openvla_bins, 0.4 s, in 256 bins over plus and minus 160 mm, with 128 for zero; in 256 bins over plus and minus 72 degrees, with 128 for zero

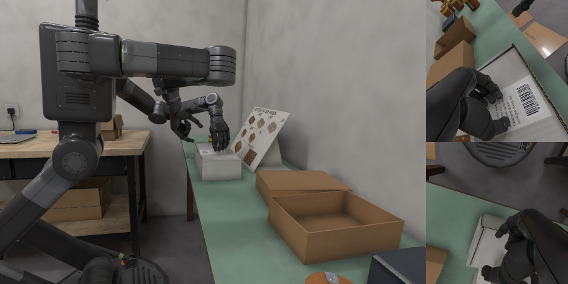R -68 -35 874, 85 53 2, -50 80 33, 33, tips 15 13 124, 15 80 126, 6 43 74, -10 40 66, -22 39 60. L 11 23 1019, -2 98 22, -22 -22 95, 31, tips 15 -24 124, 21 -70 125, 4 -70 125, -13 -71 122, -28 -72 109. Base. Camera 343, 2 -98 -21

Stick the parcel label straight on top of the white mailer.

128 128 128 128 128 128 90 128 128 128 128 128 128 128 128 128 128 128 128 128 128 128 126 135 129 128 128 128 82 128 128 128 128 128 128 128 128 128 128 128 128 128 128 128 128 128 128
